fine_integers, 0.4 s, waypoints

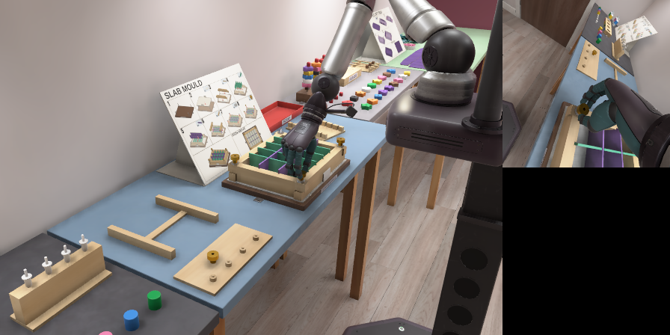R 357 139 949, 0 0 -100, 18 98 0, 17, tips 14 30 124, 23 63 125, 6 62 124, -9 40 60, -21 40 54. Base. Camera -125 1206 1524, 46 -77 -44, -86 -52 1
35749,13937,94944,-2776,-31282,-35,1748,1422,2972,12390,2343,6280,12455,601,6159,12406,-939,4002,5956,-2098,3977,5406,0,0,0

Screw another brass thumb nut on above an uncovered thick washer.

35721,14134,95008,-16989,-26404,-110,272,1789,5086,11697,2218,5509,12244,603,5506,12197,-1036,4099,5689,-2071,4000,5306,11,25,4
